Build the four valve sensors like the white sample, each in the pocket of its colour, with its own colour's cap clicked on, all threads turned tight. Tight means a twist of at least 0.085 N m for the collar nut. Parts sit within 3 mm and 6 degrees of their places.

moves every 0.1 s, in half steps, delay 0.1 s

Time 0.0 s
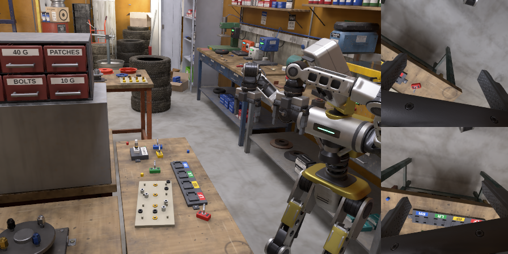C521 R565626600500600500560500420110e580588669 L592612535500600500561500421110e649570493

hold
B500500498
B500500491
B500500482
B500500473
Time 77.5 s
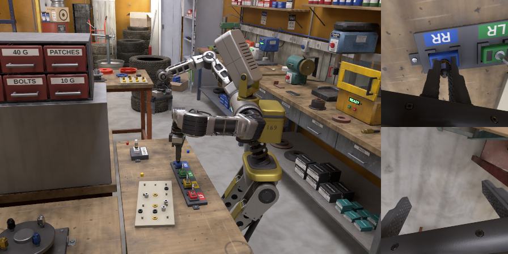C521 R462661714500600500424500435110e530585730 L490678598500600500477500403013e505608529

L498500501498604501500e498502501
L498500501501604502500
L500500500501596502500
L500500500500558500500
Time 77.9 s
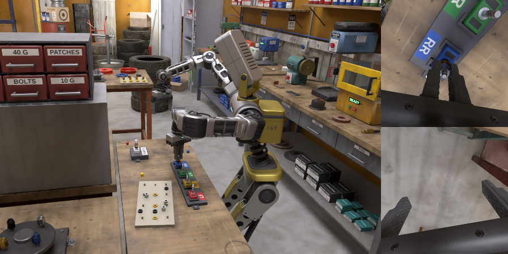C521 R462661714500600500424500435110e530585730 L490678598500600501415500447013e504610528

L500500500500520500500
hold
hold
L500500500500500500511
hold
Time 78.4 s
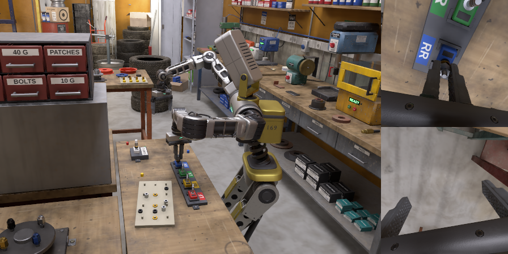C521 R462661714500600500424500435110e530585730 L490678598500600501407500463013e504611528

hold
hold
L500500500500492500500
L500500500500454500500e501490502
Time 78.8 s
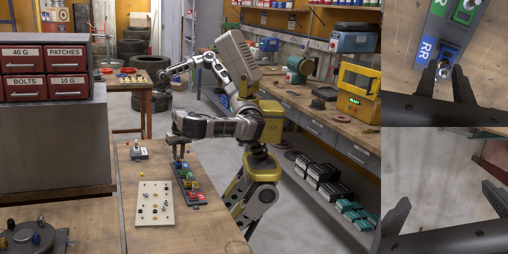C521 R462661714500600500424500435110e530585730 L490678598500600501407500463024e504611528

L500500500500416500500
L500500500500400500500
L500500500499396498500
L500500500499394498500e500488504
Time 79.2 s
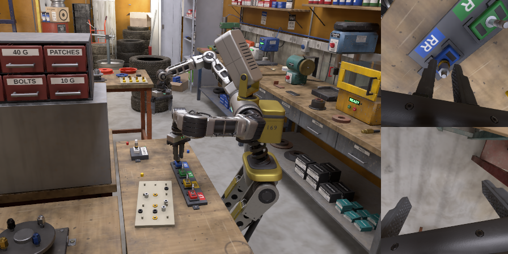C521 R462661714500600500424500435110e530585730 L490678598499600500439500421024e504609528

L500500500500394500500
L500500500500394500500
L500500500500394500500
L500500500500394500500e502486504
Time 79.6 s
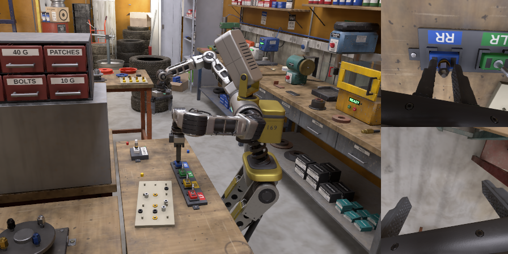C521 R462661714500600500424500435110e530585730 L490678598500600500515500401024e504608529

L500500500500394500500
L500500500499396498500
L500500500499396498500
L500500500500394500500
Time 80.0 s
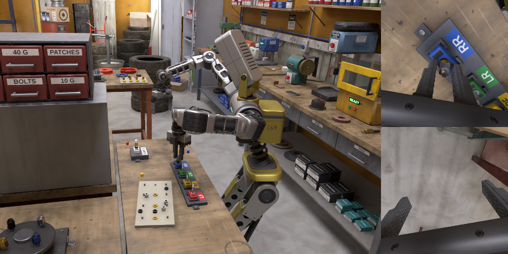C521 R462661714500600500424500435110e530585730 L490678598500600500576500435024e505606530

L500500500500394500500e502486504
L500500500500394500500
L500500500500394500500
L502500499500396500500
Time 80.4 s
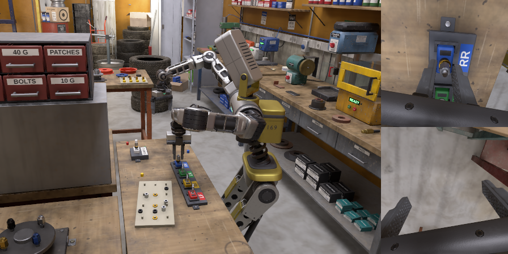C521 R462661714500600500424500435110e530584730 L490678598500600500598500519024e505603530

L500500500500396500500e503486505
L500500500499394498500
L500500500499394498500
L500500500500394500500
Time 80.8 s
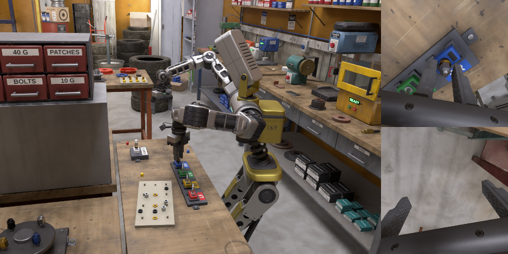C521 R462661714500600500424500435110e530585730 L490678598500600500554500584024e505601531

L500500500498394501500e502484508
L500500500498394501500
L498500501500396500500
L500500500500396500500e503484505
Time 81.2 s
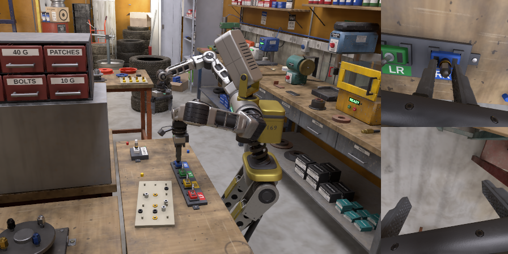C521 R462661714500600500424500435110e530585730 L490678598500600500487500599024e506598532

L500498500500402500500
L500500500500438500500
hold
L500500500
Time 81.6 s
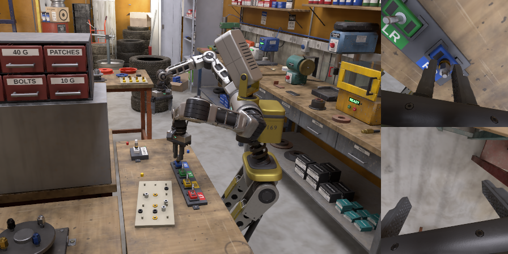C521 R462661715500600500424500435110e530585730 L490678598500600500422500563024e506596533

L500498500500500500476
hold
L500500500
hold
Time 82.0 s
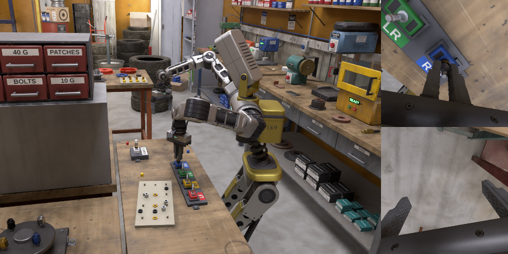C521 R462661714500600500424500435110e530585730 L490678598500600500421500561013e506596533

L500500500500504500500
L500502500500518500500
L500502500500536500500
L500502500500564500500
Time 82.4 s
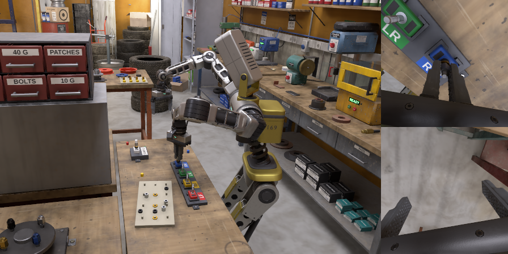C521 R462661714500600500424500435110e530585730 L490678598500600500425500566013e506596533

L500502500500588500500
L500502500500600500500e498510496
L500502500500602500500
L500502500500602500500
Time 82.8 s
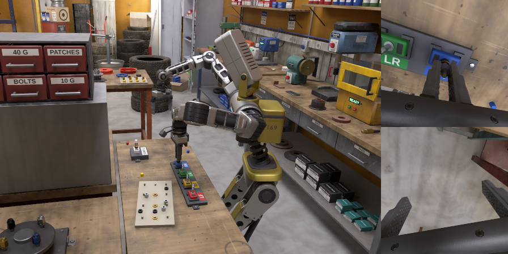C521 R462661714500600500424500435110e530585730 L490678598500600500467500594013e506599532

L499502498502602499500
L499502498500602500500e499510494
L501502497500602500500
L502502499500604500500
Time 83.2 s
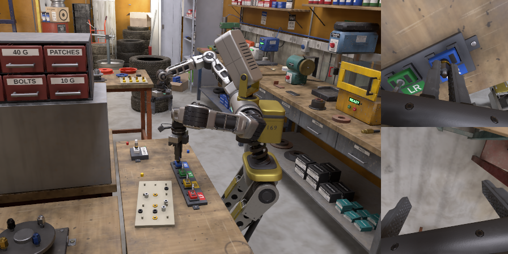C521 R462661714500600500424500435110e530585730 L490678598500600500551500586013e505601531

L502502499500604500500e498510496
L501502497500602500500
L499502498500602500500
L499502498500602500500e498506501
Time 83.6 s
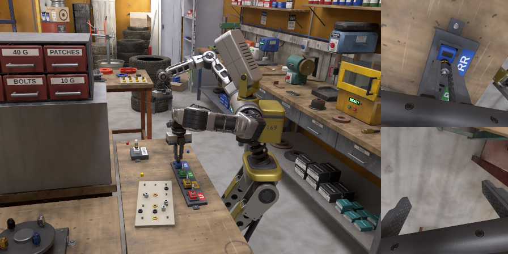C521 R462661714500600500424500435110e530585730 L490678598500600500594500533013e505604530

L499502498500602500500
L499502498500602500500
L499502498500602500500
L499502498498602501500e499504498
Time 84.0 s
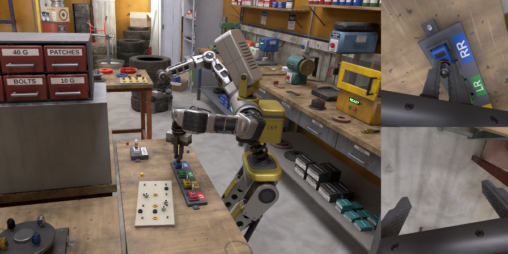C521 R462661715500600500424500435110e530585730 L490678598500600500586500449013e505606529

L499502498498604501500
L499502498500604500500
L497502499500602500500e500506496
L497502499500602500500
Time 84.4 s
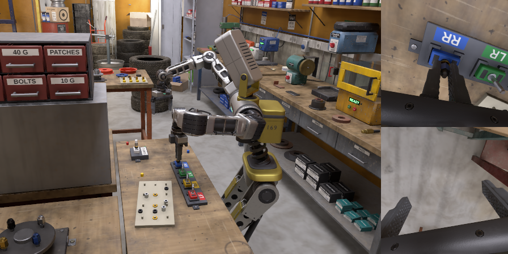C521 R462661715500600500424500435110e530585730 L490678598500600500524500403013e504608529

L497502499500602500500
L498502501501602502500e500502500
L498502501501602502500
L498500501501602502500
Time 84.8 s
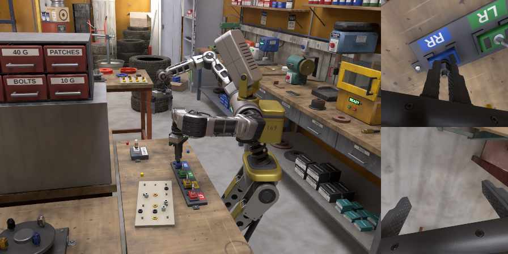C521 R462661714500600500424500435110e530585730 L490678598500600500449500414013e504609529

L498500501500596500500
L498500501500560500500
hold
hold
